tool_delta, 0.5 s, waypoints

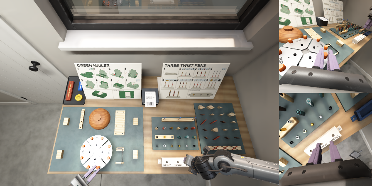R 280 832 -95, 0 100 0, 89 0 -46, 27. L -245 838 -136, 64 34 69, 74 0 -68, 16. Base. Head 0 69. Camera 1813, 0 93 36, 100 0 0

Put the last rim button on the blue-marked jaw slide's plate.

R500500501 L476500509500499500485 B500500500
